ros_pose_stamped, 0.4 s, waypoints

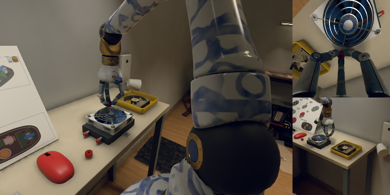R 418 -291 75, 0 0 -100, 96 29 0, 14, tips 0 -16 146, 13 7 146, -12 7 146. Base. Camera 132 204 342, 25 -89 -38, -94 -31 11
pose: {position: {x: 0.4180, y: -0.2908, z: 0.0750}, orientation: {x: 0.598, y: 0.802, z: -0.002, w: 0.002}}
gripper: {position: 0.0141}
thumb: {thumb_x: 0.0000, thumb_y: -0.0158, thumb_z: 0.1458}
index: {index_x: 0.0133, index_y: 0.0071, index_z: 0.1460}
middle: {middle_x: -0.0125, middle_y: 0.0070, middle_z: 0.1459}
base: {forward: 0.0000, left: 0.0000, turn_left: 0.000}

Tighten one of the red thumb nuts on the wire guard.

pose: {position: {x: 0.4180, y: -0.2908, z: 0.0750}, orientation: {x: 0.902, y: 0.433, z: -0.002, w: 0.001}}
gripper: {position: 0.0000}
thumb: {thumb_x: 0.0000, thumb_y: -0.0074, thumb_z: 0.1419}
index: {index_x: 0.0004, index_y: 0.0006, index_z: 0.1393}
middle: {middle_x: -0.0009, middle_y: 0.0003, middle_z: 0.1396}
base: {forward: 0.0002, left: -0.0001, turn_left: 0.000}
